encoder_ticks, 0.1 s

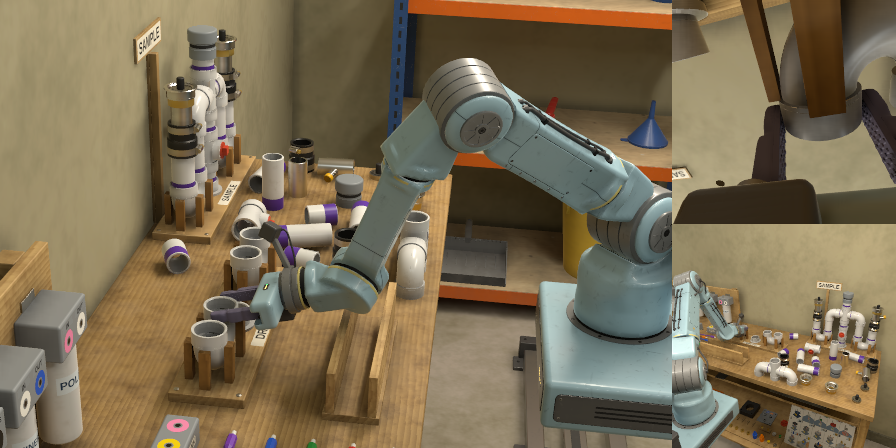R joints -41 51 -24 118 40 -65 -150, 654 167 95, 97 0 -26, 0 100 0, 50. Torso joints 444. Base. Camera 320 1596 903, 11 -90 -42, -99 -14 3
1584,2627,1774,3394,2500,1307,347,50,444,0,0,2048

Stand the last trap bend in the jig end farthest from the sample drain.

1584,2627,1774,3394,2500,1307,347,65,444,0,0,2048
